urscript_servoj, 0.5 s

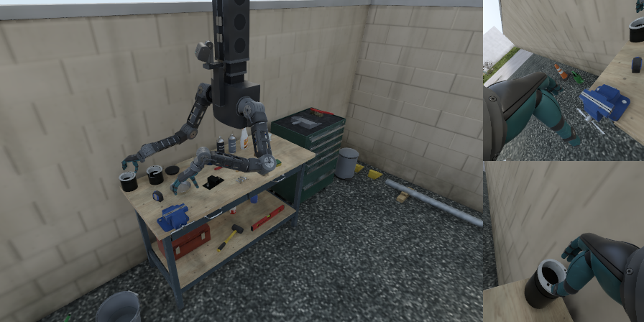R joints 20 12 -15 77 -32 -67 67, 641 -351 1069, 20 -22 -96, 66 -69 30, 63, tips 15 8 124, 21 86 126, 4 86 125, -12 87 122. L joints 17 41 -16 112 44 -75 6, 538 265 1213, 0 -1 -100, -93 37 -1, 96, tips 15 12 123, 21 -106 124, 4 -106 125, -13 -107 122. Torso joints 651. Base. Camera 1060 1344 2096, -55 -65 -52, -76 65 0
servoj([0.3464, 0.2140, -0.2677, 1.3375, -0.5658, -1.1722, 1.1767]) # right
rq_move(87) # right
set_thumb([0.015, 0.008, 0.124]) # right
set_index([0.021, 0.086, 0.126]) # right
set_middle([0.004, 0.086, 0.125]) # right
set_ring([-0.012, 0.087, 0.122]) # right
servoj([0.2961, 0.7236, -0.2741, 1.9580, 0.7739, -1.3020, 0.1054]) # left
rq_move(0) # left
set_thumb([0.015, 0.012, 0.123]) # left
set_index([0.021, -0.106, 0.124]) # left
set_middle([0.004, -0.106, 0.125]) # left
set_ring([-0.013, -0.107, 0.122]) # left
set_torso([0.651])
set_base([0.000, 0.000, 0.0000])

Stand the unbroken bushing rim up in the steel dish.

servoj([0.3400, 0.2079, -0.2728, 1.2836, -0.5878, -1.1277, 1.2186]) # right
set_middle([0.004, 0.085, 0.125]) # right
servoj([0.2975, 0.7225, -0.2751, 1.9577, 0.7720, -1.3049, 0.1073]) # left
set_base([0.000, 0.000, 0.0001])
